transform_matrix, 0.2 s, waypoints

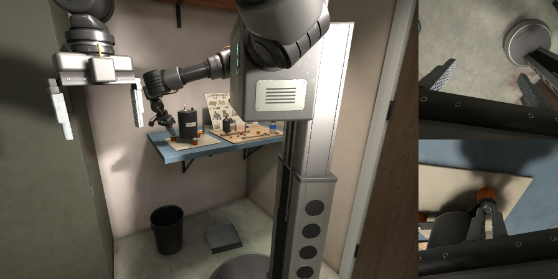R 454 -518 55, -29 -35 -89, 78 -63 0, 13. L 401 300 283, 0 -1 -100, -73 -69 0, 110. Base. Camera 206 650 356, 2 -96 -28, -100 -1 -3
right matrix: 0.560 0.777 -0.287 0.454 0.693 -0.629 -0.352 -0.518 -0.454 -0.001 -0.891 0.055; gripper: 0.013
left matrix: 0.685 -0.728 0.001 0.401 -0.728 -0.685 -0.005 0.300 0.005 0.003 -1.000 0.283; gripper: 0.110
base: 0.000 0.000 0.000

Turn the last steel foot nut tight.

right matrix: 0.577 0.762 -0.295 0.455 0.678 -0.648 -0.347 -0.519 -0.455 0.000 -0.890 0.055; gripper: 0.000
left matrix: 0.685 -0.728 0.001 0.401 -0.728 -0.685 -0.005 0.300 0.004 0.003 -1.000 0.283
